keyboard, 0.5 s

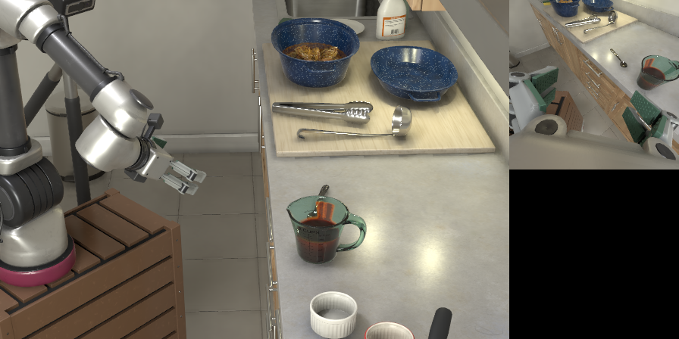R -158 838 1514, 46 57 68, 69 25 -68, 112. Camera 1967, 0 49 87, 100 0 0

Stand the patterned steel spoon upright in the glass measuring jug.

> d94 f28 w56 k13 q9 j3 x41
